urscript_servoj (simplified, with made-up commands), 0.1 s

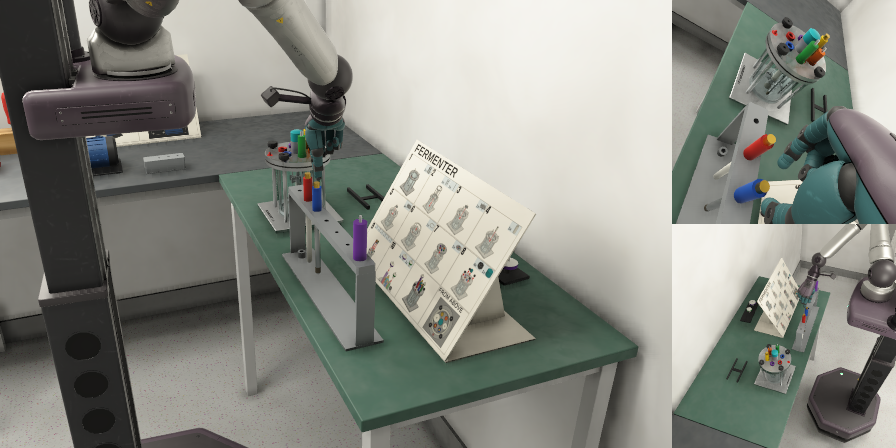R joints 68 68 53 119 -32 27 -82, 378 -13 260, 0 0 -100, 17 99 0, 18, tips 15 24 124, 15 70 126, 7 44 74, -10 40 66, -21 38 59. Torso joints 978. Base. Camera 75 -1169 711, 26 86 -43, 96 -28 0
servoj([1.1871, 1.1896, 0.9168, 2.0838, -0.5659, 0.4730, -1.4385])
rq_move(208)
set_thumb([0.015, 0.024, 0.124])
set_index([0.015, 0.070, 0.126])
set_middle([0.007, 0.044, 0.074])
set_ring([-0.010, 0.040, 0.066])
set_little([-0.021, 0.038, 0.059])
set_torso([0.978])
set_base([0.000, 0.000, 0.0000])

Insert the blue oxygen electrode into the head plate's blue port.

servoj([1.1802, 1.1891, 0.9143, 2.0860, -0.5661, 0.4660, -1.4339])
set_index([0.014, 0.070, 0.126])
set_ring([-0.010, 0.040, 0.065])
set_little([-0.021, 0.039, 0.059])
set_base([0.000, 0.000, 0.0001])
